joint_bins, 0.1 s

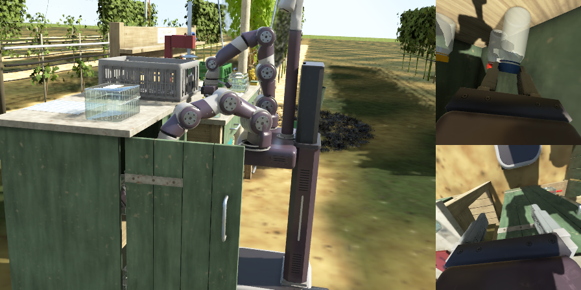R joints -13 3 -10 133 0 54 13, 318 -128 398, 0 0 -100, 0 100 0, 94. L joints 33 60 36 60 1 -34 0, 582 534 112, 71 48 -53, -56 83 0, 41. Torso joints 580. Camera -126 1948 792, 18 -95 -26, -98 -20 4

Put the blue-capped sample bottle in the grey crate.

128 128 128 128 128 128 128 255 128 119 132 136 127 125 128 94 128
